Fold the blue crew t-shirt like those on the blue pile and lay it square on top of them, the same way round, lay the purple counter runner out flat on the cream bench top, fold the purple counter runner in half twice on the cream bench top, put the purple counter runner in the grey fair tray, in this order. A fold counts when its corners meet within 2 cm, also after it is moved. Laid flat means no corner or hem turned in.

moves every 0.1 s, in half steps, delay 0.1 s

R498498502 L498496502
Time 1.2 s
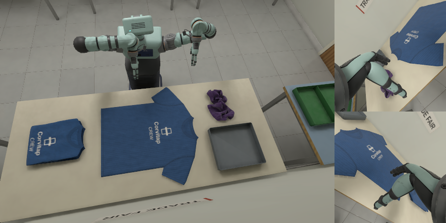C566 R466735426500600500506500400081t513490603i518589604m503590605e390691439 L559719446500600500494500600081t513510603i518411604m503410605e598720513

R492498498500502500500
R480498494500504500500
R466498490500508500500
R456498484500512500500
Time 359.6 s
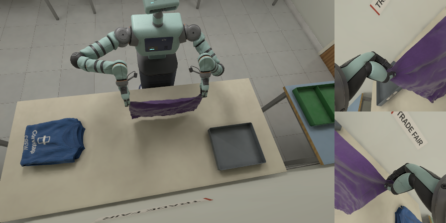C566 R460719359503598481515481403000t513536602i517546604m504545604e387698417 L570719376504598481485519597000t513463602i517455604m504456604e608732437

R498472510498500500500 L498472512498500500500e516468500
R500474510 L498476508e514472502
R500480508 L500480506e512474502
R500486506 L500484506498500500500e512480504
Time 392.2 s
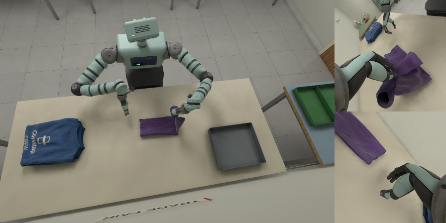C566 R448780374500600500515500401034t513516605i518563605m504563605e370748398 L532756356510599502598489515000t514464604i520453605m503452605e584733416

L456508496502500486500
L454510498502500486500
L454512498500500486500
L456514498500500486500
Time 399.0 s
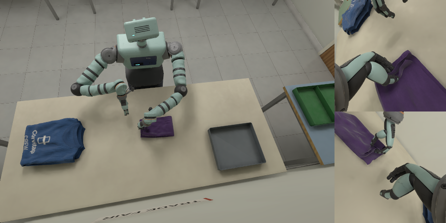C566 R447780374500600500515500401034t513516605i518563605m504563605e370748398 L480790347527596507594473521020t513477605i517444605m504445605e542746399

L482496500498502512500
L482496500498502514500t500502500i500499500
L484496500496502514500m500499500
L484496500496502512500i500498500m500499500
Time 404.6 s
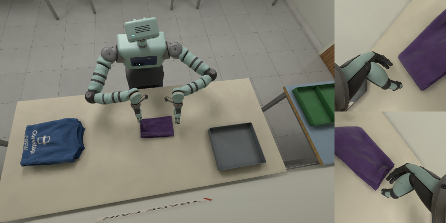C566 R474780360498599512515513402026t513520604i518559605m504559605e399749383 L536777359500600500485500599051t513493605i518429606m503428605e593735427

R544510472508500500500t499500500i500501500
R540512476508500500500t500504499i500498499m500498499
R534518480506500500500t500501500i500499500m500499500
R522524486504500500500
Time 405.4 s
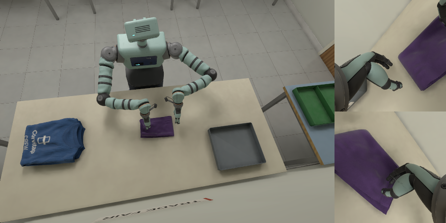C566 R486790352496598521515521403024t513521604i518557605m504558605e411754383 L536777359500600500485500599051t513493605i518429606m503428605e593735427

R498500502
hold
hold
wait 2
L496496500
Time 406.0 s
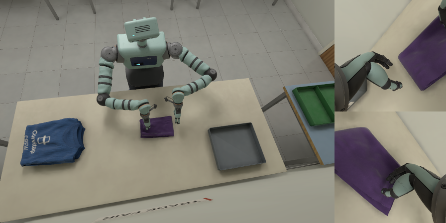C566 R486791352497598521515521403024t513521604i518557605m504558605e411754383 L536777359500600500485500599051t513493605i518429606m503428605e593735427

R496496502 L494496500
hold
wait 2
R496498502
R492498502
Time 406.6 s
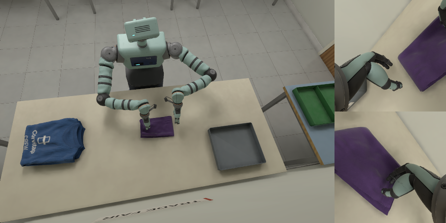C566 R485790352497598521515521403024t513521604i518557605m504558605e411755383 L535777359500600500485500599051t513493605i518429606m503428605e593735426

R488498500
R484500500
R482502502
R484500502
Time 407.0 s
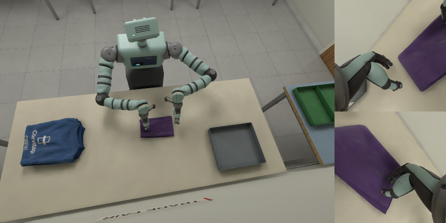C566 R483791352497598521515521403024t513521604i518557605m504558605e408755384 L535777359500600500485500599051t513493605i518429606m503428605e593735426

R484500500
R484502500
R484504502
R486506502
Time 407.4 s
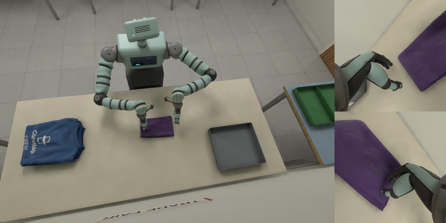C566 R480792352497598521515521403024t513521604i518557605m504558605e406755384 L535777359500600500485500599051t513493605i518429606m503428605e593735426

R486506502
R486506502
R490504502
R492502504
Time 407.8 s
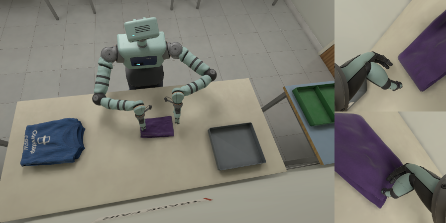C566 R477794352497598521515521403024t513521604i518557605m504558605e403757386 L535777359500600500485500599051t513493605i518429606m503428605e593735426

R496502504494500498500
R498500504490500498500
R498500504488500498500m500500501
R498502504486500498500i500501500
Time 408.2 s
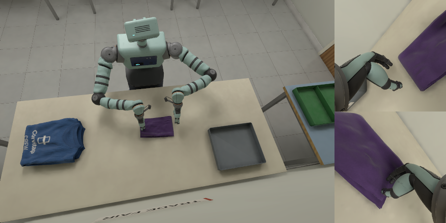C566 R476795352498599516515516402024t513521604i518557605m504558605e401758386 L535777359500600500485500599051t513493605i518429606m503428605e593735426

R498502504484500498500
R498502504484500498500
R498502504486500498500
R498502502488500498500
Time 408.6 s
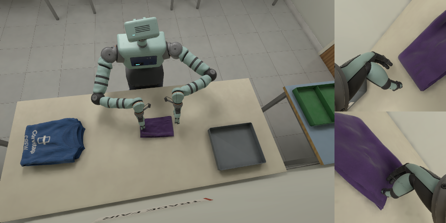C566 R476795352500600504515504401023t513521604i518557605m504557605e399761388 L535777359500600500485500599051t513493605i518429606m503428605e593735426

Ri500502501m499502501
hold
hold
Rm500503501
hold
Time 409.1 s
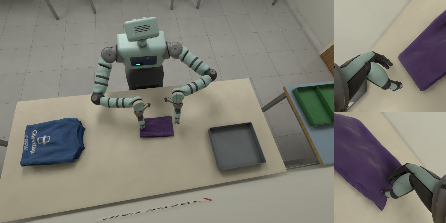C566 R476795352500600500515500401024t513521604i518558606m504558605e399761388 L535777359500600500485500599051t513493605i518429606m503428605e593736426

hold
hold
Rm500503501
hold
hold
hold
Ri501501500m500503501
hold
Rm500504501
hold
hold
hold
Ri499500499
hold
hold
R500500502
hold
Ri500500501
hold
hold
hold
Rm500502501
hold
hold
Ri501500500
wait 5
Rt501500501
hold
Ri499500499m499502501
hold
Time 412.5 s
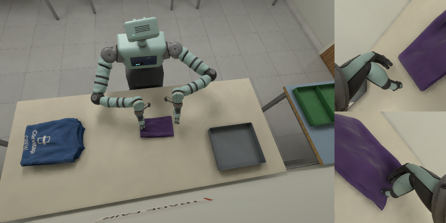C566 R476795352500600500515500401024t513521605i518558605m503558605e399761388 L535777359500600500485500599051t513493605i518429606m503428605e593735426

hold
Ri500500501m500501501
Rt501499499
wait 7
Ri501501499
Rm501502500
Rt500500501
hold
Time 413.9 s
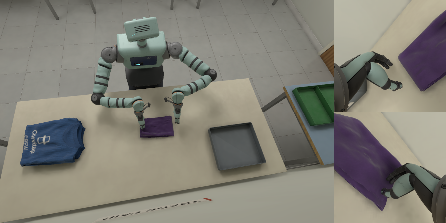C566 R476795352500600500515500401024t513521605i518558605m504558605e399761388 L535777359500600500485500599051t513493605i518429606m503428605e593735426

Rt500503499i499499500m500499500
Rt500508498i499496500m500496500
Rt501510497i499495499m500496499
Rt501506499
Rt500502500i500499500m500498500
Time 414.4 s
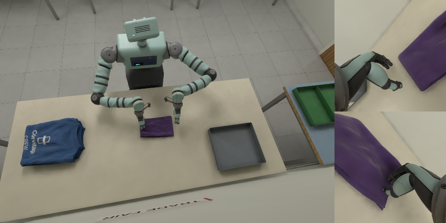C566 R476795352500600500515500401014t513528603i517554604m504555604e399761388 L535777359500600500485500599051t513493605i518429606m503428605e593736426

Rt500498501i500501501m500499501
Rt500497501
hold
hold
Rt499498501
hold
hold
Rm500499500
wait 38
R498498502t500498500
R498494502t500497500i500502500m500501500
R498490502t500494500i500504500m500504500
